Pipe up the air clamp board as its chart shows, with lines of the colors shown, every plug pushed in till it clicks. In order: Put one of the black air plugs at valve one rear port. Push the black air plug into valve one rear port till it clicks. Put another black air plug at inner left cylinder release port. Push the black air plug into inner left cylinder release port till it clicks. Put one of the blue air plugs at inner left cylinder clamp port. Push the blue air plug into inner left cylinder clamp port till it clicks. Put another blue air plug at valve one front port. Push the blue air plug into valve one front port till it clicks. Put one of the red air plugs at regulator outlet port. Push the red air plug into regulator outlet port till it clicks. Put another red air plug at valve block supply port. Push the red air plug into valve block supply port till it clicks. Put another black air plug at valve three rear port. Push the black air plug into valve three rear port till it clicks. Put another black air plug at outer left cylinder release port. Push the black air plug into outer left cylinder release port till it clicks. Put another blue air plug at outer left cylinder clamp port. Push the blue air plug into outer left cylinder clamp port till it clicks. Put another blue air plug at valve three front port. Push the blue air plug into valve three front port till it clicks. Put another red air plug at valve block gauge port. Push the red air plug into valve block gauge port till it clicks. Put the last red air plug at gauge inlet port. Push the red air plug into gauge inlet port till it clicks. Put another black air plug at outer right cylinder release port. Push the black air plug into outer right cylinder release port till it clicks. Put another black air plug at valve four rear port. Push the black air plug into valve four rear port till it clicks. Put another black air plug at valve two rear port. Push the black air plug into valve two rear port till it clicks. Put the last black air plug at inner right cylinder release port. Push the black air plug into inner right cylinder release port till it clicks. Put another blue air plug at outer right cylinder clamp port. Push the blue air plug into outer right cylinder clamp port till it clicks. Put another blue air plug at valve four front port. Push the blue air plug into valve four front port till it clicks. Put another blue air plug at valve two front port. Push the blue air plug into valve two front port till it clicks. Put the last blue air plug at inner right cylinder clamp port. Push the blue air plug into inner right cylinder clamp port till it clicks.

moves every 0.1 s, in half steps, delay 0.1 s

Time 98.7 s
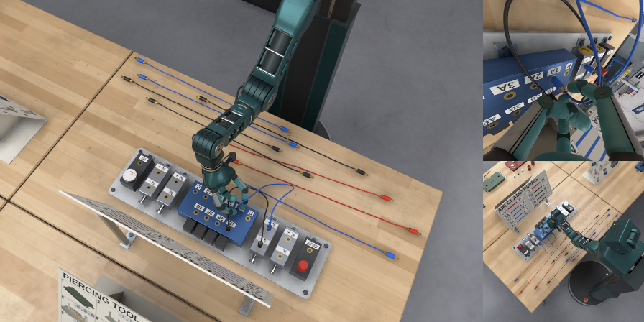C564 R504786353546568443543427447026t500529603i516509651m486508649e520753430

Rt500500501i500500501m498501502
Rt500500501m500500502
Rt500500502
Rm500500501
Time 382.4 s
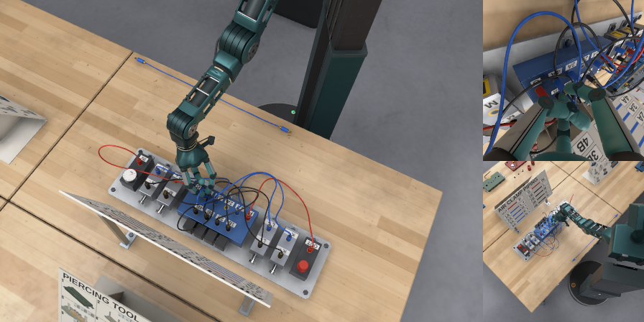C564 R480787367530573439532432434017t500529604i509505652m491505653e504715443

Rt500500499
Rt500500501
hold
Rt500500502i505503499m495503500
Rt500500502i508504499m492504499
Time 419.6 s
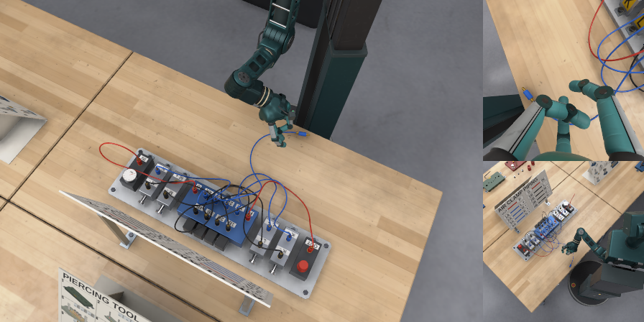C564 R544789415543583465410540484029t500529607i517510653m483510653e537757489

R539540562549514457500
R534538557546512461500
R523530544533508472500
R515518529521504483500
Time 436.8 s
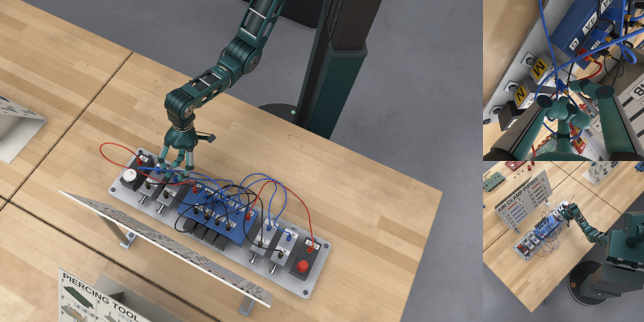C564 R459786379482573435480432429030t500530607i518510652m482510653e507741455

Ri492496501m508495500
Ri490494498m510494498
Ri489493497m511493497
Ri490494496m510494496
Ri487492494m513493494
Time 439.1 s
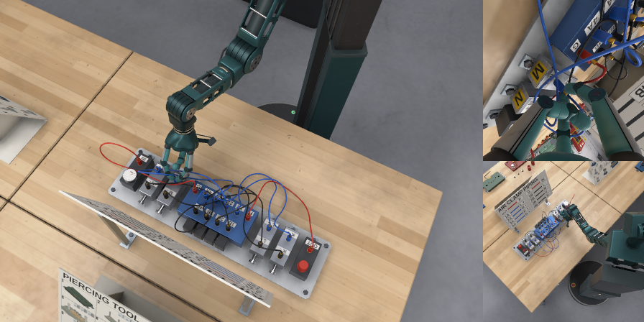C564 R459788378481572433481431431017t500530605i509505652m491505652e508741455

hold
R504514501
R504506501
R504500501
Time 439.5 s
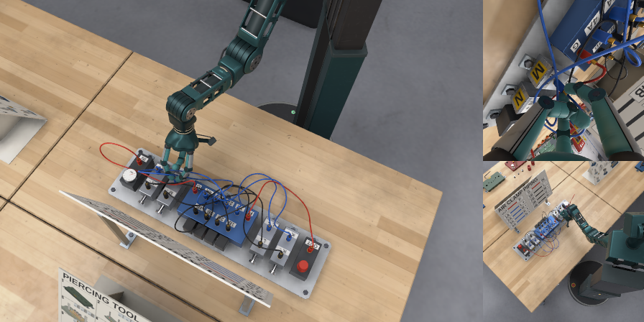C564 R459788378481572434481431430017t500530607i509505652m491505652e508741455

R504496501
R504496501
R504496501
hold
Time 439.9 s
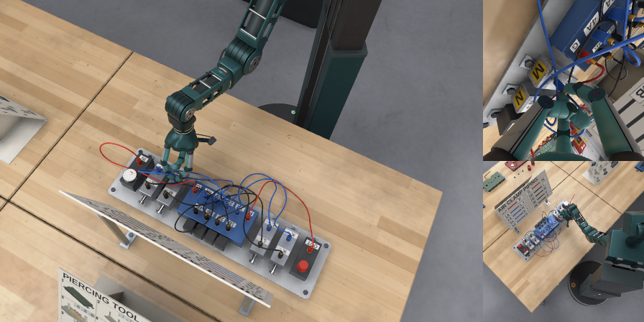C564 R459787378482573435480432429017t500530607i509505652m491505653e508741455

hold
Ri504503499m496502499
Ri508504499m492504499
hold
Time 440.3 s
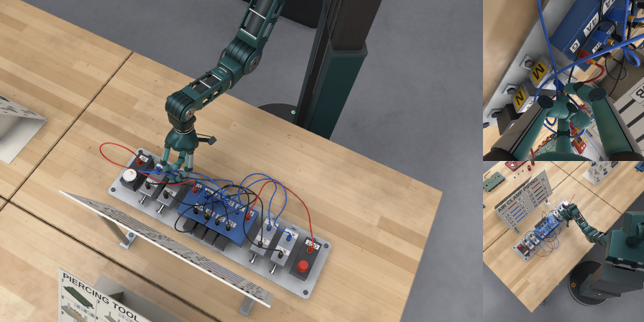C564 R459787378482573435480432429022t500529607i512507651m487507652e508741455

Rt500499497i509505500m491505500
Ri504502501m497502501
Ri501501501m500500501
hold
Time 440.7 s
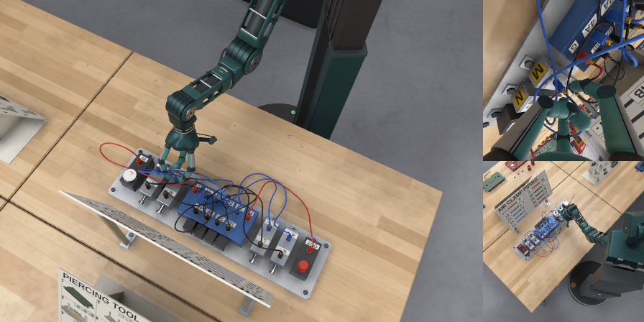C564 R459787378482573434480432429031t500529604i519511652m481511652e508741455

hold
Rt500501501i499499500
Rt500501502
hold
Rt500500502
R499498502
R502486509
R505472518
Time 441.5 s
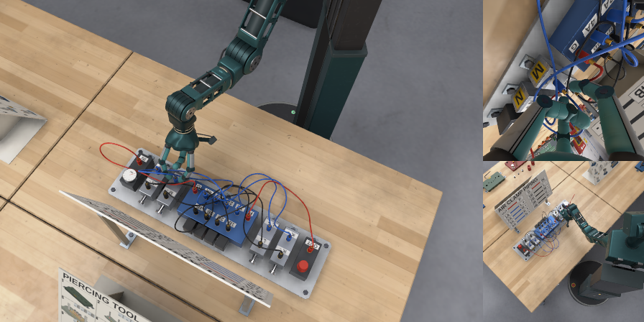C564 R459787379482573435480432429030t500529607i517510652m483510653e508741455

R509454527498500501500
R511440534492498506500
R520418539481492516500
R536406543470486527500
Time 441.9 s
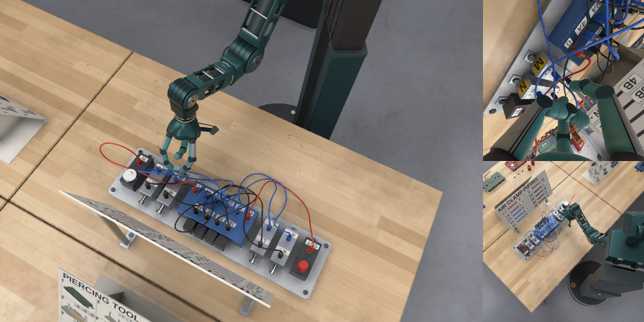C564 R461776385480570431484429432029t500529607i517510652m483510653e511745461

R566424547466474540500
R594454551470464550500
R613490548478458552500
R618514545484458552500
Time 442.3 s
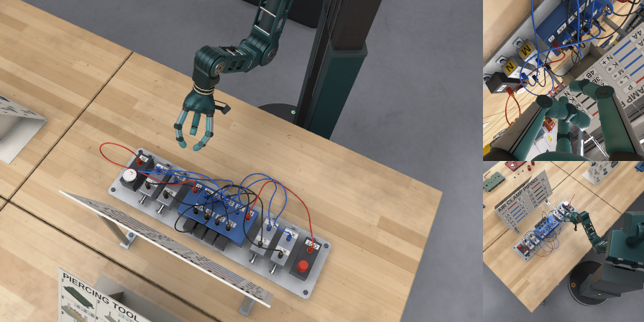C564 R476761394479547414520416450030t500529607i517510652m483510653e530755482

R615530542487458548500
R604532537491462541500
R576524527494472529500
R547516517495482519500
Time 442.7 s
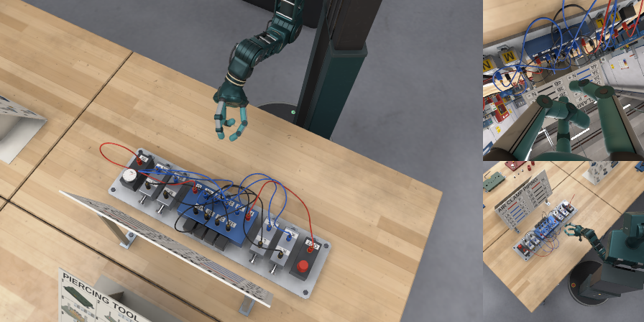C564 R500767402492535407558426467029t500529607i517510652m483510653e546755506

R521510508497490510500
R508504502
hold
hold
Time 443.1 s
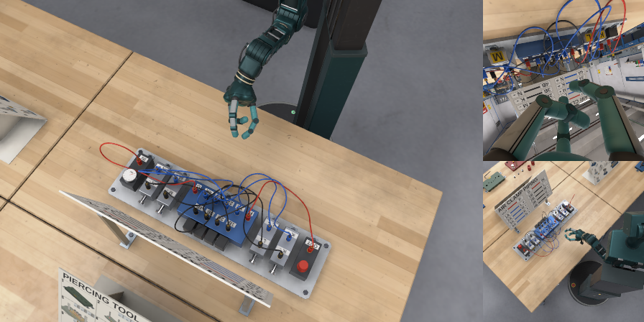C564 R504768404495533406565429472030t500529607i517510652m483510653e548755510

hold
hold
Rt500490520i510506500m491505500
Rt500484527i515509504m484509504
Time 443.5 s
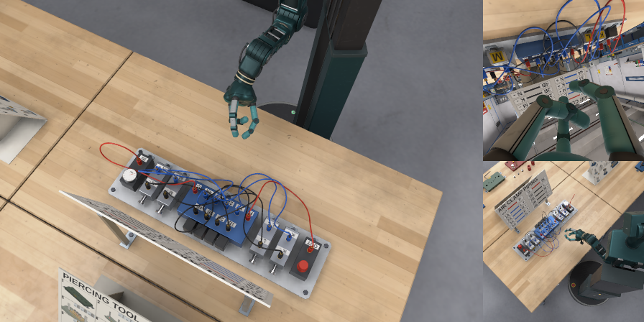C564 R504768404495533406565429472030t500529608i517510652m482510653e548755510

Rt500482525i518510504m482510504
Rt500483515i518510503m482510503
Rt500474519i518510501m482511501
Rt500475516i518511500m482511500
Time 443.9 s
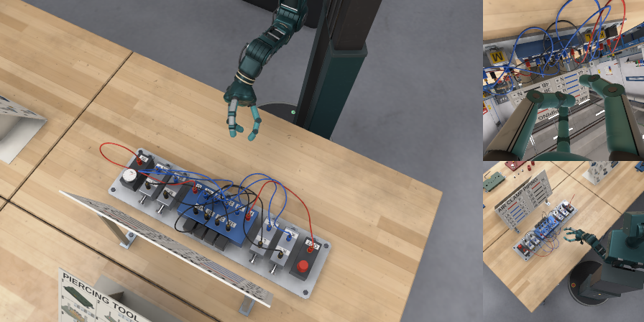C564 R504768404495533406565429472047t500506639i539522656m461522657e548755510

Rt500471514i518511498m482511498
Rt500469510i518510497m482511497
Rt500469506i514508497m485509497
Rt500470502i510506498m489506498
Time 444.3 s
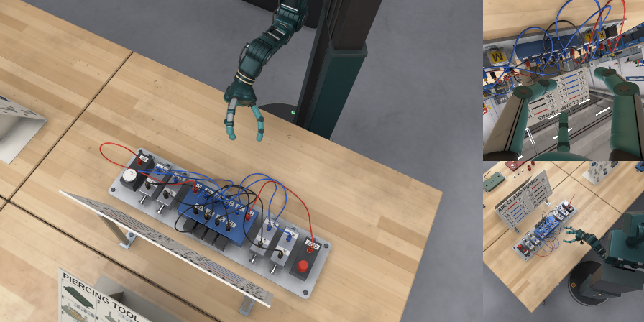C564 R504768404495533406565429472100t500467659i561535655m438536655e548755510

Rt500473498i507504499m492505498
Rt500473496i506503499m494503498
Rt500475495i505503499
Rt500482495
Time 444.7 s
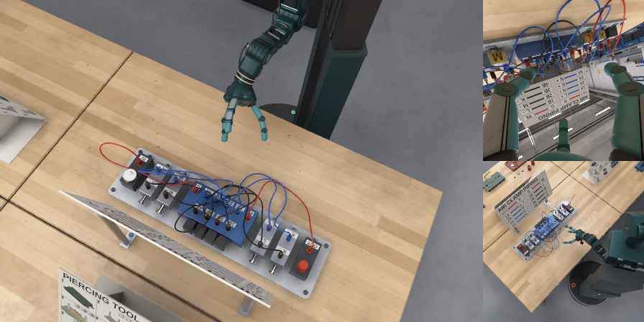C564 R504768404495533406565429472139t500431657i571541653m428541653e548755510

Rt500488496
hold
Rt500498499
hold
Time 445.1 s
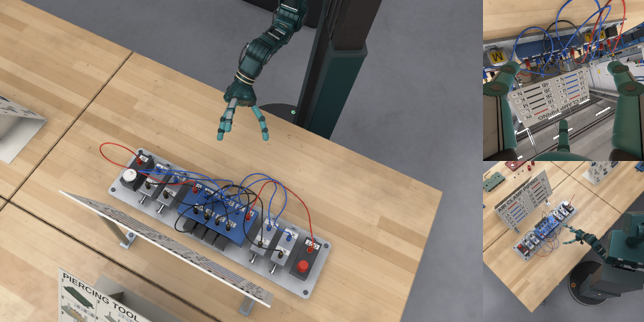C564 R504768404495533406565429472148t500415652i573542652m427542652e548755510

hold
hold
hold
hold
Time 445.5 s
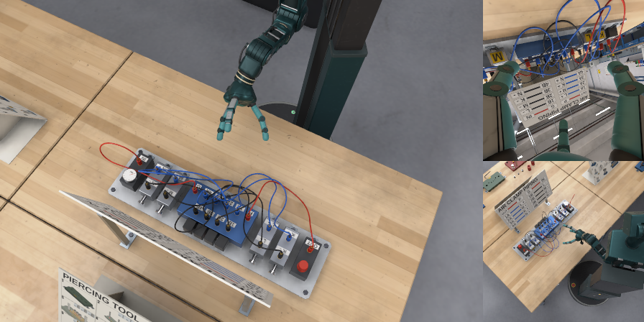C564 R504768404495533406565429472148t500415652i573542652m427542652e548755510

hold
hold
hold
hold
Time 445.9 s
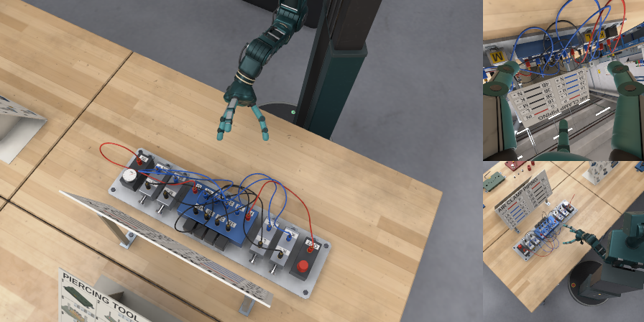C564 R504768404495533406565429472148t500415652i573542652m427542652e548755510

done
